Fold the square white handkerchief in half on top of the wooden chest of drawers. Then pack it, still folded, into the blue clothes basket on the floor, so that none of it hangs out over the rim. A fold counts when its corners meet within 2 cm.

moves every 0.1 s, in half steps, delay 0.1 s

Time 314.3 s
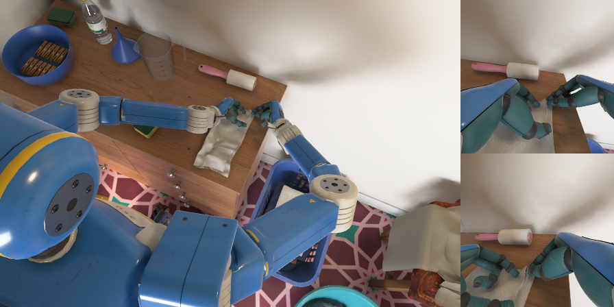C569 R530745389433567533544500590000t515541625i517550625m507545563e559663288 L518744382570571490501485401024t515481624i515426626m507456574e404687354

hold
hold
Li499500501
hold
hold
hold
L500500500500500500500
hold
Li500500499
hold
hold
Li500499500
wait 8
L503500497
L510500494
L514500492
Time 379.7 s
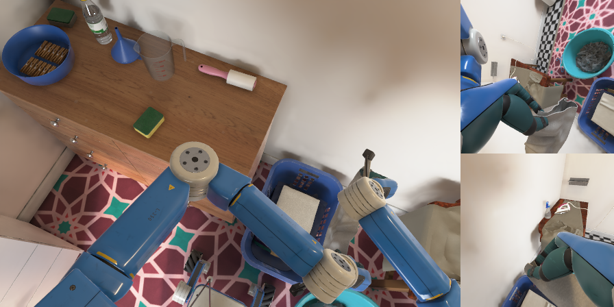C569 R598698317499577564595521476000t515537626i517550625m506545563e613663221 L575698262513583554417479552000t515469624i518454624m507455566e484653301

hold
R507498495
hold
hold
L494496500
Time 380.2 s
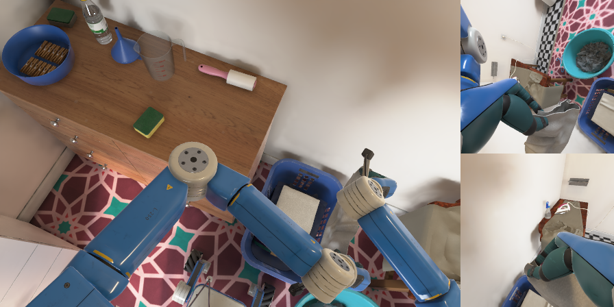C569 R599698317499577564595521476000t515537626i517550625m506545563e614663220 L576698262513583554417479552000t515469624i518454624m507455566e485653300

R494496500
R496500500 L496500500
R497506499e500508500 L497506499e500510500
R499514498e500516500 L497514499e500518500
R499520498e500524500 L497520499e500524500
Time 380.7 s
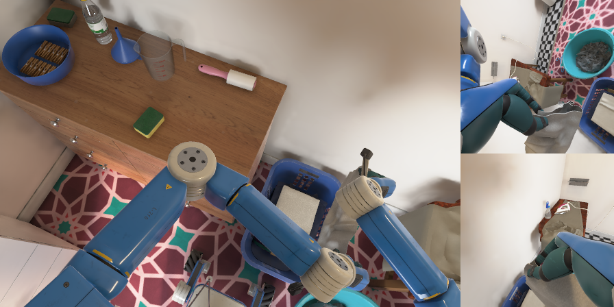C569 R598699317499577564595521476000t515537626i517550625m506545563e613663220 L575699262513583554417479552000t515469624i518454624m507455566e485654300

R497526499e500530500 L497526499e500530500
R497532499e500538500 L497534499e500536500
R496538500e498544501 L497540499e500542500
R497546499e498546501 L497546499e500546500
R497552499e497550499 L497552499e499550498
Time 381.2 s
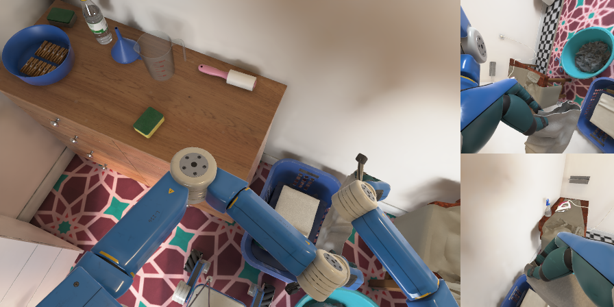C569 R598707317499577564595521476000t515537626i517550625m506545563e613671220 L575707262513583554417479552000t515469624i518454624m507455566e485662300

R497546499e500546500 L497546499e499548498
R497542499e500544500 L497542499e500546500
R497538499e501544502 L497540499e500544500
R497542499e500548500 L497544499e500546500
R497542499e498548501 L498544501e500546500
